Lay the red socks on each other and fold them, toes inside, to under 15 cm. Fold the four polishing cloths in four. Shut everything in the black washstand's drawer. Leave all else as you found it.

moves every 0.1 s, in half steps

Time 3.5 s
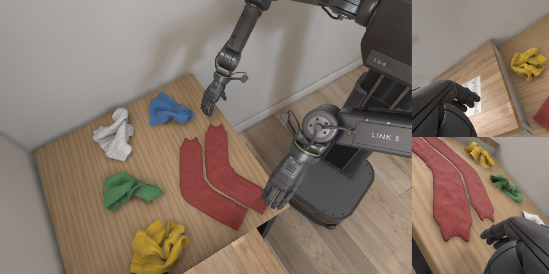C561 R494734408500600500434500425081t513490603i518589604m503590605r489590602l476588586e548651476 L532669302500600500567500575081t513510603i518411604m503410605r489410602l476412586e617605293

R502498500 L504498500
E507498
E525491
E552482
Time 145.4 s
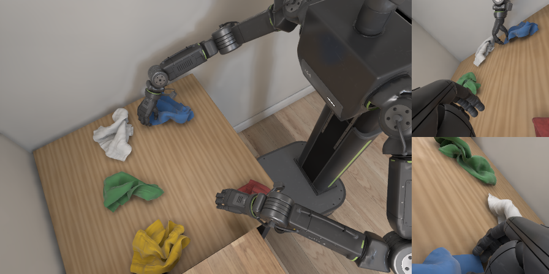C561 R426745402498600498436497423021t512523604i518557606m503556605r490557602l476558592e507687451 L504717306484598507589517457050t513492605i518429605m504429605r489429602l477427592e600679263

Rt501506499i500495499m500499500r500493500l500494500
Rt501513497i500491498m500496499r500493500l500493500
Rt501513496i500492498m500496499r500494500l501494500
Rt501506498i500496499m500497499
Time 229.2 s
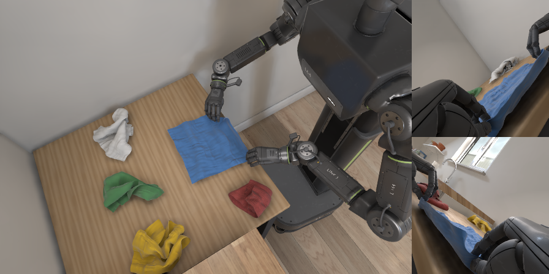C561 R494741399494580440474441423000t513538602i519549606m505548605r489543603l476544592e564701473 L523741355442580513581558502000t514462602i518451606m503455604r489458602l477456592e611705289

hold
R509502504 L510502502
R518506508 L519506506
R526508511 L527508509
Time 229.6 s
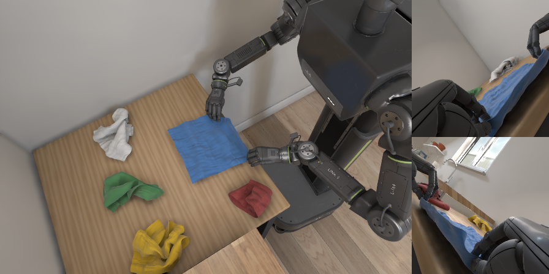C561 R495742399494580441474441423000t513538602i519549606m505548605r489543603l476544592e565701473 L524742355442580513581558502000t514462602i518451606m503455604r489458602l477456592e611705289

R530510512 L527510509
R522506509 L520506508
hold
hold
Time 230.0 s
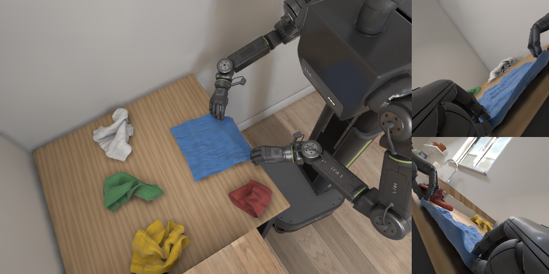C561 R498743401494580440474441423000t513538602i519549606m505548605r489543603l476544592e568700473 L527743356442580513581558502000t514462602i518451606m503455604r489458602l477456592e613705290

R502500501
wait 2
Rt504526484i497481491m499490495
Rt502514493i498488495m499494497r500502500l500503500
Rt500496501i498498499m499500500r500507500l501506500
R502498501t499490502i498502500m500502500l500506500
Rt500489503m500502500r500506500l500506500
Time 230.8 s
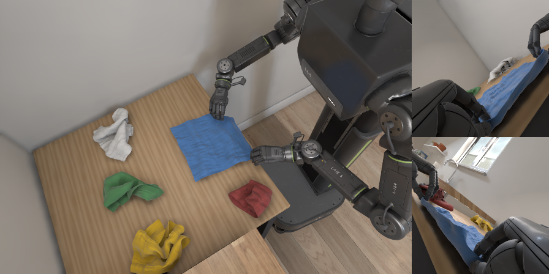C561 R498743401494580440474441423000t513536602i518549605m503549605r489546602l477548592e568700474 L527743356442580513581558502000t514462602i518451606m503455604r489458602l477456592e613705290

Rt500490502i499503500l500504500
Rt500496501i500501500
Rt500500499
Rt500499500i500502500m500502500r500503500l500503500
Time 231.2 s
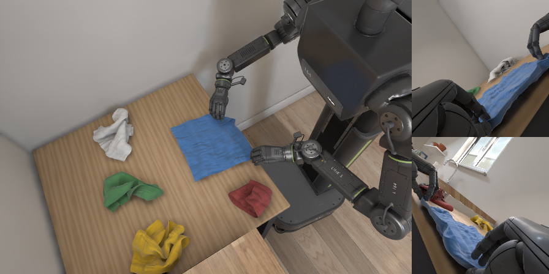C561 R498743401494580440474441423011t513527605i518551605m503551605r489551602l477552592e568700474 L527743356442580513581558502000t514462602i518451606m503455604r489458602l477456592e613705290

R502498501
Rm500502500
hold
Rt500497500i500503500m500503500r500503500l500503500
R500498500
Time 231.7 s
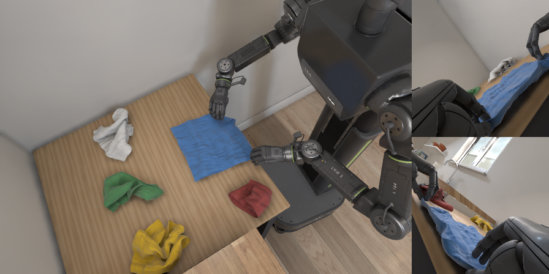C561 R498743401494580440474441423017t513525605i517554605m503554605r489555602l477556592e569700474 L527743356442580513581558502000t514462602i518451606m503455604r489458602l477456592e613705290

Rl500502500
hold
R502498501t500498500i500502500m500503500r500502500l500502500
R502496501t500498500i500502500
Rl500502500
hold
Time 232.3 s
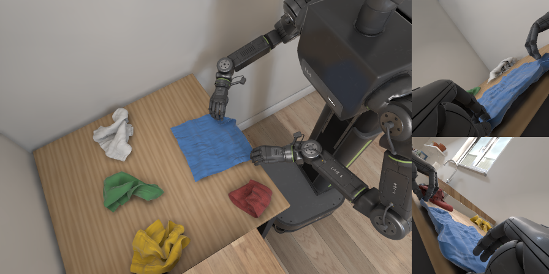C561 R498742401494580440474441423023t512522605i517557605m503558605r489557603l477559592e568700474 L527743356442580513581558502000t514462602i518451606m503455604r489458602l477456592e613705290

Rt500497500i500503500m500502500r500503500l500503500
Rm500502500
Rm500502500
hold
R502498501t500496500i500503500m500503500r500503500l500503500
Rt500495500
hold
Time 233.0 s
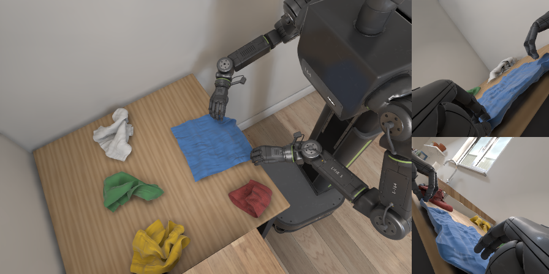C561 R498742401494580440474441423031t512518604i518562605m503562605r489562603l477564592e569700474 L527743356442580513581558502000t514462602i518451606m503455604r489458602l477456592e613705290

Rt500495500
R505494509t500494500i500501500m500501500r500501500l500501500
R508486523
R511480537t501494500i500502500m500502500r500502500l500502500
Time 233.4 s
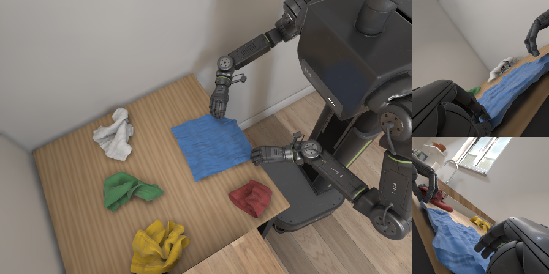C561 R499741404494580441474441423038t512513604i518563605m503563605r489564603l477565592e569699475 L527743356442580513581558502000t514462602i518451606m503455604r489458602l477456592e613705290

R512476544t500498500
R515472547i500502500m500502500r500502500l500502500
R515472547t500501500
R512476539
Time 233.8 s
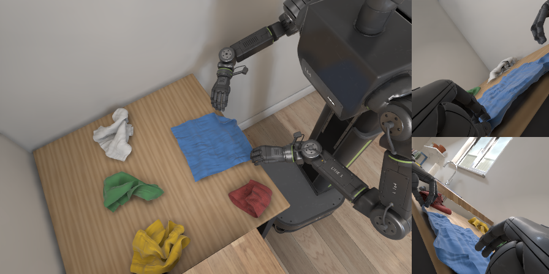C561 R501737411494580441474441423041t513512604i518565605m503565605r489566603l476567592e573696479 L527743356442580513581558502000t514462602i518451606m503455604r489458602l477456592e613705290

R509484525t500501500
hold
hold
hold
hold
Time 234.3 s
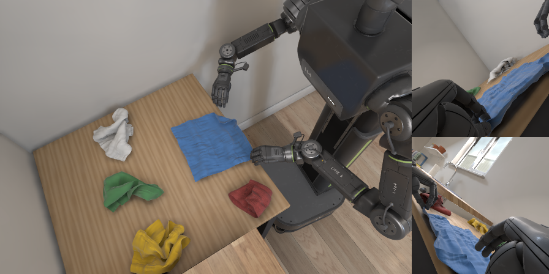C561 R501735413494580440474441423040t513513604i518565605m503565605r489566603l476567592e574694480 L527743356442580513581558502000t514462602i518451606m503455604r489458602l477456592e613705290

R499498487512504498500
R496498472523506497500
R494494463533510494500
R493494458537512494500e444456546
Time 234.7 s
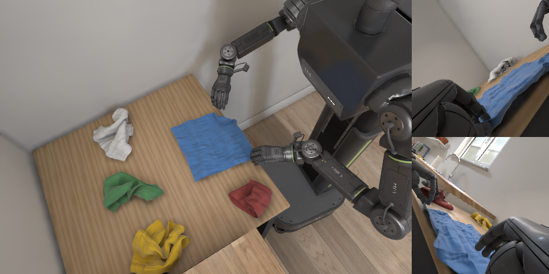C561 R501736411494584447472447420040t513513604i518565605m503565605r489566603l476567592e572691483 L527743356442580513581558502000t514462602i518451606m503455604r489458602l477456592e613705290

R494492456538512496500
R495490455536512496500
R495490455536510497500
R492492456536512497500
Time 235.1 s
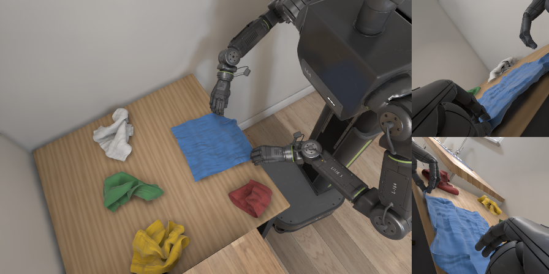C561 R500735404495595468465469412040t513513604i518565605m503565605r489566603l476567592e561686488 L527743356442580513581558502000t514462602i518451606m503455604r489458602l477456592e613705290

R490500461534512497500
R490510468532512496500
R490518472530510495500
R489522474528508494500
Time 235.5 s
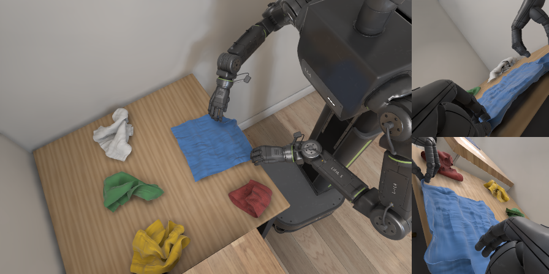C561 R498737399496599486459486410040t513513604i518565605m503565605r489566603l476567592e556692482 L527743356442580513581558502000t514462602i518451606m503455604r489458602l477456592e613705290

R492526482521506496500
R498528490
R502532496
R504530502t500501500r500499500l500499500
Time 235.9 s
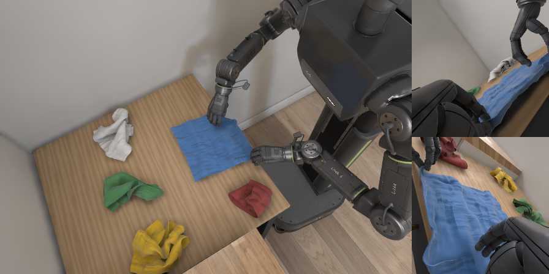C561 R497741397498600495456495410040t513513604i518565605m503565605r489566603l476567592e554697478 L527743356442580513581558502000t514462602i518451606m503455604r489458602l477456592e613705290

R505522509t500505500i500497500m500498500
R507510514t500502500i500498500r500498500l500498500
R509502519t500505500i500497500
R511498520t501513498i500493499m500496499r500493500l500493500
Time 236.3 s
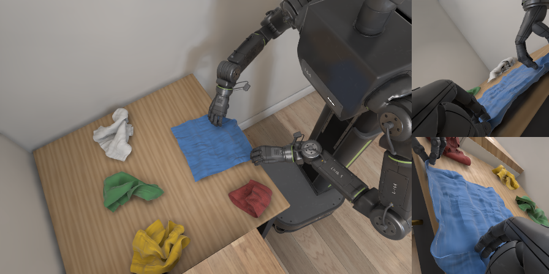C561 R498744399498600495456495410035t513516604i518563605m503564605r489564603l476566592e556696479 L527743356442580513581558502000t514462602i518451606m503455604r489458602l477456592e613705290

R513496521t500503500i500498500m500499500r500495500l500496500 L503500499
R513498521t500510498i500494499m500496499r500493500l501494500
R509498515t499494501i500502500m500500501r500502500l501502500
hold
